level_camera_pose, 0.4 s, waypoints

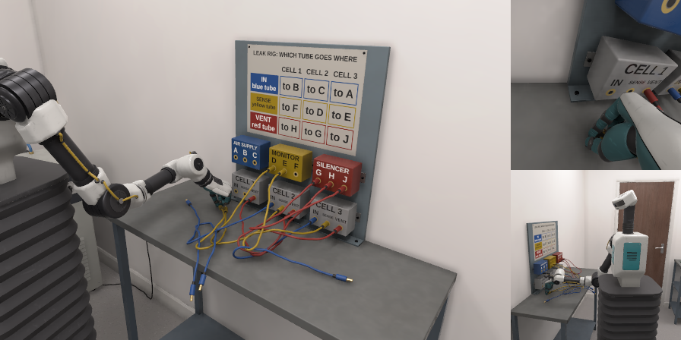R -125 621 1275, -7 96 27, 97 0 25, 0, tips 16 39 125, 16 54 126, 7 44 70, -10 41 62, -21 40 56. Base. Camera 636, 0 36 93, 100 -1 0
R469655569493596527597500525000t500500500i500500500m500500500r500500500l500500500 B500500500

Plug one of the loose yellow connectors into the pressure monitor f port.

R457656567487596525589501545000t500510497i501491497l501500499
